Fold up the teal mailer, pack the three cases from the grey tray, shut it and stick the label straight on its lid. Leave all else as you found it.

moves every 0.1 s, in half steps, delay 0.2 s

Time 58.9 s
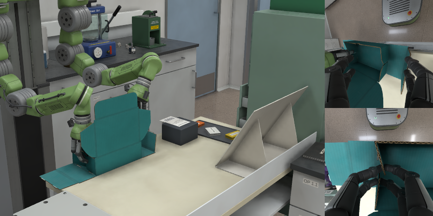C519 R426686639500600500568500574000t518504641i518517643m482506642r482492642e360642675 L465666691462585462560553560119t519568646i518433647m482433647r482574647e424633750

L514540512498500502500r500494501
L504544500496502502500t499497501r500494501
L494544490494502504500t499490503i500506502m500506502r500491504
L486534486t499482505i500513503m500514503r500482507
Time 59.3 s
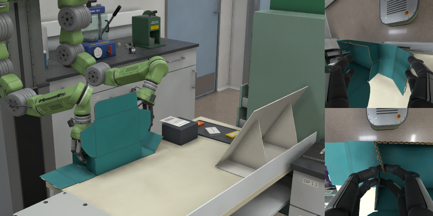C519 R426686639500600500568500574000t518503641i518517643m482506642r482492642e360642675 L470672695463585462560553560126t520577644i518433647m482432647r482577644e426634751

Lt499474507i500522503m500522503r500471509
L484510486t499476507i500513502m500513502r500475508
Lt498482506i500499500m500499500r500483506
Rt501502498
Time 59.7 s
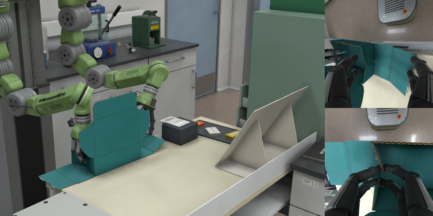C519 R425686639500600500568500574000t518503641i518517643m482505642r482491643e360642675 L471675695464586463561551561111t520577644i518450650m482450650r482577645e425636751

Rt501501498r500512494
Rt501501498m500488493 L496508498494502508500
Rt500505497i500494500m500487493 L514506516496504506500
Rt500509496i500496500 L522502524500504500500t499486503r500487504
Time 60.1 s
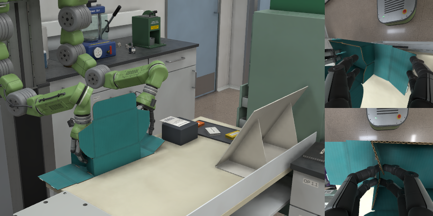C519 R425686639500600500568500574000t519499642i518514642m482505642r482491642e360642675 L471676695464586464561551561116t520575645i518443649m482444649r482575645e425636751

Rt500510495r500512494 L524500524506504494500t499490501i500501499m500501499r500491502
L518498518506502494500t499495500i500502500m500502500r500495501
L508498508t500505498i500491497m500491497r500505497
Lt500506499r500504497
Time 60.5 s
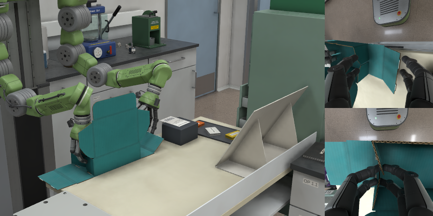C519 R425686638500600500568500573000t519500641i518515643m482505642r482491642e360642675 L476676700466588468564547561099t519560648i518444649m482445649r482561649e428634751

hold
hold
R496514504500500500500 Lm500498500
Li500499500
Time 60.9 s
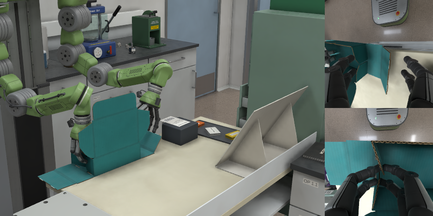C519 R425686639500600500568500574000t519500641i518515643m482504642r482490642e360642675 L476676700466588468564547561114t519566647i518435647m482435646r482565647e428634751

hold
R500500500500500500500
hold
hold
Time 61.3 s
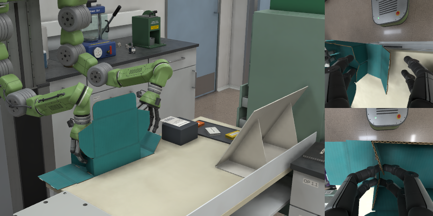C519 R425685638500600500568500574000t519500642i518515643m482504642r482490642e360642675 L476676700466588468564547561116t519566647i518434646m482434647r482565647e428634751

hold
hold
R498510506
R496516508
R494516506500500502500
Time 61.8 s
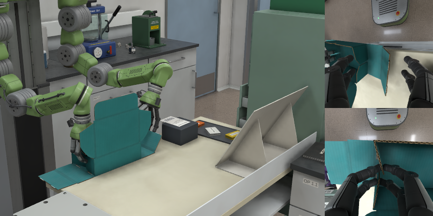C519 R425685638501600500568500574000t519501642i518515643m482504642r482490642e360642675 L476676700466588468564547561116t519566647i518434646m482434647r482565647e428634751

hold
hold
L500518492490500510500t500497500i500503500m500503500r500497500
L498534484478500520500t500495500i500505500m500505500r500495500
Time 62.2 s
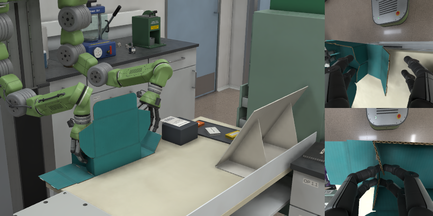C519 R425686639500600500568500574000t519501641i518515643m482504642r482490642e360642675 L476676701466588468564547561116t519566647i518434646m482434647r482565647e428634751

L486532476478500526500i500505500r500495500
L470522468482500524500t500497500i500505500m500505500r500495500
R494514506496500498500 L464512466492500510500t500498500
R494512504494500494500 L466502470500500496500
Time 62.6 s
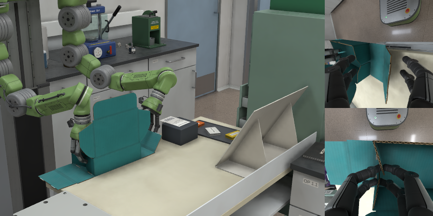C519 R426686639500600500568500574000t519501641i518515643m482504642r482490642e360642675 L474682696453577457555564554106t519561647i518439646m482439647r482561647e431637751

R494510504492500492500 L474482478t500501500i500502500
R494510506492500494500 L480462484502498498500t500495501i500511501m500511501r500489501
R496512506494500496500 L480448482506498504500t500488501i500522501m500522501r500478501
R496512506 L472444474508500506500t500483501i500527500m500527500r500472500
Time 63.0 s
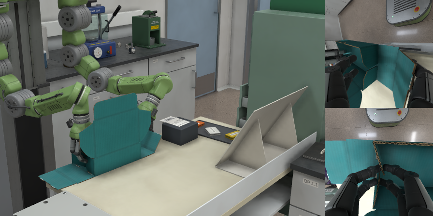C519 R425686639505600495568500574000t519501641i518515643m482504642r482490642e357644677 L468680690453577456555564553102t519560647i518442646m482441647r482559646e427639750

L464448466504502500500t500503499i500492499m500492499r500506499
L464462468498502492500i500483499r500514499
Rr500512494 L494494498494500496500r500522498
L528524530492500504500r500514498
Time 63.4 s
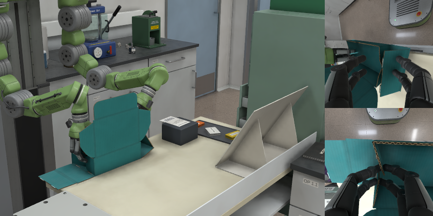C519 R425686639506600494567500574000t519501641i518516642m482504642r482490642e356644677 L462669684453578459555562556078t519551648i518457648m482456648r482547648e425636748

L547548543492500508500r500507499
Rr500511494 L545562541494500508500r500498500
L526554526r500494501
L508538510
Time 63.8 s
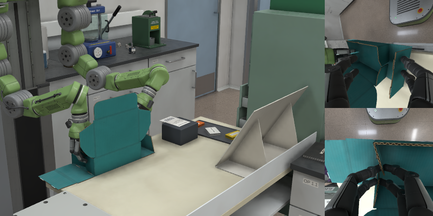C519 R425686639506600494567500574000t519502641i518516643m482504642r482490642e356644678 L467676689451575455553566553100t519558647i518443646m482442647r482565646e429638750

L498520502
hold
hold
hold
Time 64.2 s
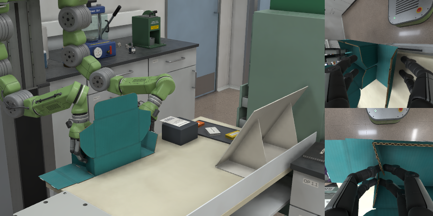C519 R425686639506600494567500574000t519502641i518516643m482504642r482489642e356644678 L469683692450574455552567552100t519558647i518442646m482442647r482559647e429639750

hold
hold
L492504498498500498500
L484510496496500496500
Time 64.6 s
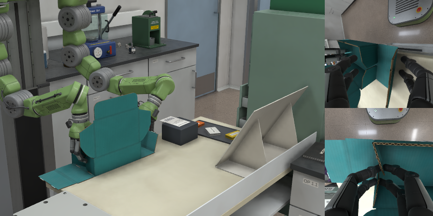C519 R425686639506600494567500574000t519501641i518516642m482504642r482489642e356644678 L469683692451574455553567552100t519558647i518442646m482442647r482559647e429639750

L482508494
L484500490
L484492488502498498500
L484482486
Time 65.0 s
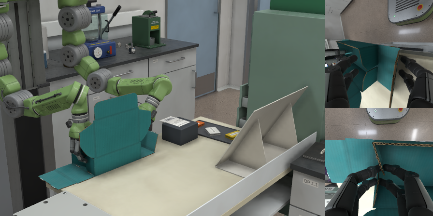C519 R425686639506600494567500574000t519501641i518516643m482504642r482489642e356644678 L467684690452574454554567551099t519558647i518442646m482442647r482558647e426641751

L478472480504500496500r500498500
L474470478504500496500t500496500
L478480482502500498500r500494501
Lt499492501
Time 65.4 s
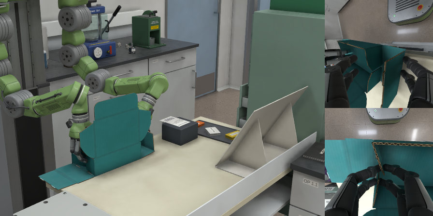C519 R426686639506600494567500574000t519501641i518516642m482503642r482489642e356644678 L464680687455578456556563554105t519563646i518442646m482442647r482563646e424641750

Lt499490502r500490502
Lt499489502r500489502
Lt500488502r500488502
Lt500491502i500502500m500502500r500491502
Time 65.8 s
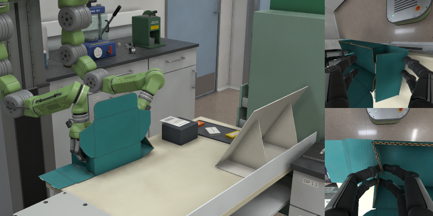C519 R426686639506600494567500574000t519501641i518516642m482503642r482489642e356644677 L463678686457579457557561555106t518564645i518442646m482442647r482564645e423640750

Lt500490502i500508501m500508501r500488502
Lt500487502i500514501m500514501r500483502
L490498494i500512501
L490490494500502502500t500489501i500504500m500504500r500486502
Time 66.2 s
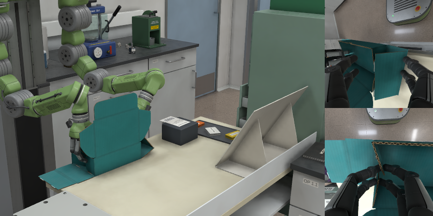C519 R426685639506600494567500574000t519501641i518516642m482503642r482489642e356644677 L463678686457579457557561555100t518563646i518446647m482446647r482562645e423640750

L486480490502502498500i500501500m500501500
L474468478502502498500t500496501i500493500m500493500r500494501
L460462465502500498500t500498501i500493500m500493500r500497501
L451468457504500496500t500500501i500492500m500492500r500498501
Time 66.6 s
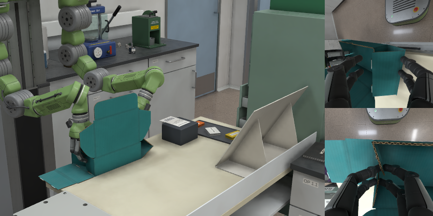C519 R425686639506600494567500574000t519501641i518516643m482503642r482489642e356644677 L462675686459581459559558556086t518556646i518454647m482454647r482556647e423639749

L449478455504502496500r500498500
L451490459i500496499m500496499r500499500
L460498465
L474500478t500501500
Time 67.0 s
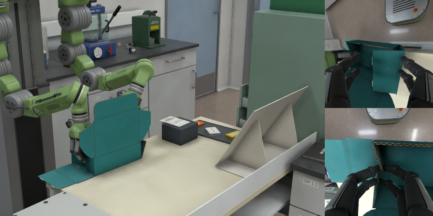C519 R425686639506600494567500574000t519502641i518516643m482503642r482489642e356644677 L453668677463585463561553559095t519557647i518446647m482446647r482557646e420639746

L484498488t500493500i500506500m500506500r500493501
L490488492498500504500
L492474496500500502500
L508468512500500500500
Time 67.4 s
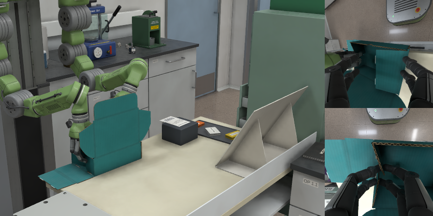C519 R425686639506600494567501574000t519501641i518516643m482503642r482489642e356644678 L450667674463585463562552559100t519562646i518447647m482447647r482562645e419639745

L530474532500500498500t500501500i500493500m500493500r500500501
L551494547t500505500i500492500m500492500r500505501
L547508545r500505500
L524508524t500503500
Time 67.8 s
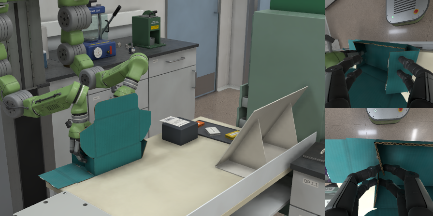C519 R425686639507600494567500574000t519502641i518516643m482503642r482489642e356644678 L453662678464586464562551559091t519554647i518447647m482447647r482555647e421635747

L506502506
hold
R498500500500500500500
hold
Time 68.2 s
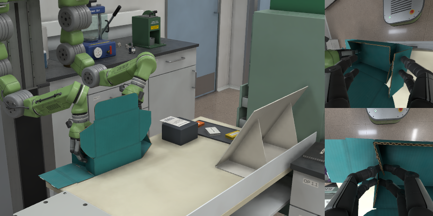C519 R425686639506600494567500574000t519502641i518516643m482503642r482489642e356644678 L458663682463586464562552559100t519558647i518443647m482443647r482558647e422634747

hold
hold
hold
hold
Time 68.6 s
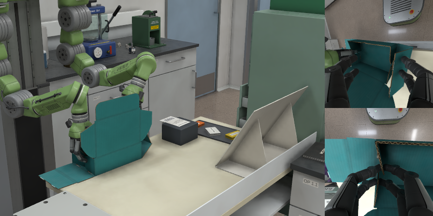C519 R425685639506600494567500574000t519501641i518516643m482503642r482489642e356644678 L458663682463586464562551559100t519559647i518443647m482443647r482558647e422634747

R498508502 L504502508
R496512502 L510506516500502502500
R496512504 L526524530498502504500
R498512504 L541544537494500506500
